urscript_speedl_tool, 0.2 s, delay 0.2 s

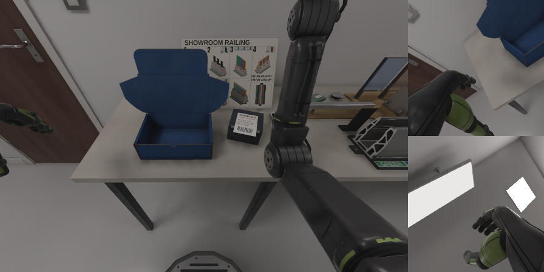R 216 -168 373, 51 -85 -12, -81 -53 26, 47, tips 15 16 124, 21 77 126, 4 78 125, -12 78 122, -27 81 109. L -387 259 223, 0 100 0, 0 0 -100, 96, tips 15 12 123, 21 -106 124, 4 -106 125, -13 -107 122, -28 -104 102. Base. Head 0 45. Camera 445, 0 71 71, 100 0 0

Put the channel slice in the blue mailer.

speedl(in_tool([0.317, -0.151, 0.056, 0.42, 1.53, 0.33]), a=5) # right
rq_move(129) # right
set_thumb([0.000, 0.000, 0.000]) # right
set_index([0.000, 0.000, 0.000]) # right
set_middle([0.000, 0.000, 0.000]) # right
set_ring([0.000, 0.000, 0.000]) # right
set_little([0.000, 0.000, 0.000]) # right
speedl(in_tool([0.000, 0.000, 0.000, 0.00, 0.00, 0.00]), a=5) # left
rq_move(0) # left
set_thumb([0.000, 0.000, 0.000]) # left
set_index([0.000, 0.000, 0.000]) # left
set_middle([0.000, 0.000, 0.000]) # left
set_ring([0.000, 0.000, 0.000]) # left
set_little([0.000, 0.000, 0.000]) # left
set_base([0.000, 0.000, 0.00])
set_head([0.00, 0.00])
